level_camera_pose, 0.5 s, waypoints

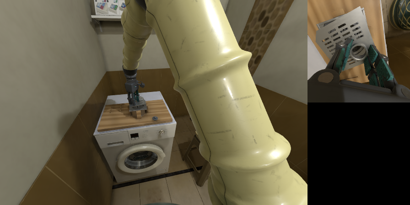R -143 399 629, 0 100 0, -38 1 -92, 39. Camera 563, 0 55 83, 100 0 0
R464600407500600500462501408039

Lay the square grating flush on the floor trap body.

R467602407501600500448500415030
